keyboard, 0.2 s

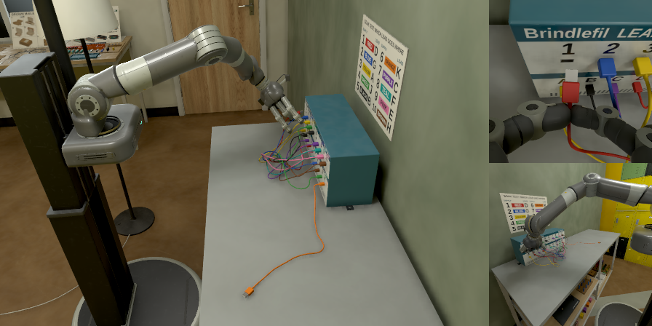R 167 747 1464, 66 74 -11, -9 -7 -99, 0, tips 0 -12 159, 30 96 175, 0 8 161, -30 96 175. Base. Camera 893, -3 55 83, 100 5 0

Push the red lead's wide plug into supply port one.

> d6 f4 index 0 6 -4 ring 0 6 -4
